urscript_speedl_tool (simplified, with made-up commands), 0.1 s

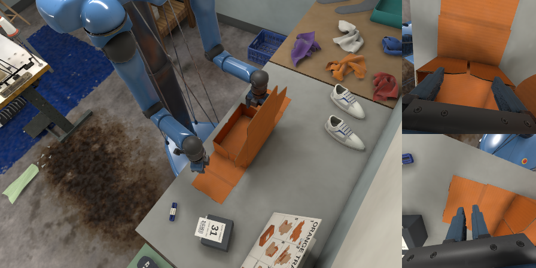R -164 1083 459, 1 100 0, 13 0 99, 16. L 116 1099 764, 0 100 0, 81 0 -59, 94. Base. Camera 2030, -13 85 50, 99 15 0

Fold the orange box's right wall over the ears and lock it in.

right: speedl(in_tool([0.066, -0.154, 0.036, -0.01, 0.05, 0.69]), a=5)
right: rq_move(212)
left: speedl(in_tool([0.000, 0.000, 0.000, 0.00, 0.00, 0.00]), a=5)
left: rq_move(0)
set_base([0.000, 0.000, 0.00])
